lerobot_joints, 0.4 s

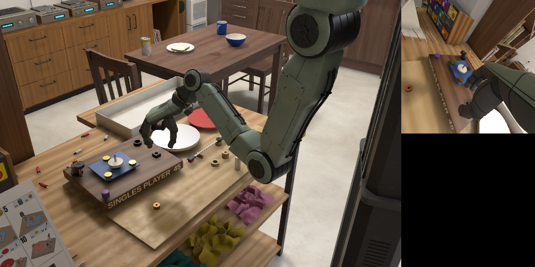R joints 32 9 111 24 -90 -36, 550 -176 161, 1 0 -100, 98 19 1, 51, tips 19 22 149, 30 92 150, 8 94 150, -13 48 80. Torso joints 734. Base. Camera 56 831 869, 28 -81 -52, -94 -33 0
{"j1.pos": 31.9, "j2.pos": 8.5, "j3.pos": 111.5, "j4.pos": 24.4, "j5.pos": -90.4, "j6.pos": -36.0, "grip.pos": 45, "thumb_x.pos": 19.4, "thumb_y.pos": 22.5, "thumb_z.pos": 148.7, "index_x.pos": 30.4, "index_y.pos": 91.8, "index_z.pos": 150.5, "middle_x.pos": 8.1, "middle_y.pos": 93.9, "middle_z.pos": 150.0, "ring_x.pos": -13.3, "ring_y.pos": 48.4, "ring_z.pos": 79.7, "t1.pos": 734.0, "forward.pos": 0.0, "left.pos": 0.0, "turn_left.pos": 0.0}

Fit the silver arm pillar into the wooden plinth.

{"j1.pos": 44.3, "j2.pos": 2.0, "j3.pos": 119.7, "j4.pos": 27.1, "j5.pos": -94.5, "j6.pos": -40.2, "grip.pos": 37, "thumb_x.pos": 19.4, "thumb_y.pos": 27.7, "thumb_z.pos": 147.7, "index_x.pos": 30.4, "index_y.pos": 84.4, "index_z.pos": 149.5, "middle_x.pos": 8.1, "middle_y.pos": 88.1, "middle_z.pos": 148.9, "ring_x.pos": -13.2, "ring_y.pos": 48.4, "ring_z.pos": 77.7, "t1.pos": 734.0, "forward.pos": 0.0, "left.pos": 0.0, "turn_left.pos": 0.0}
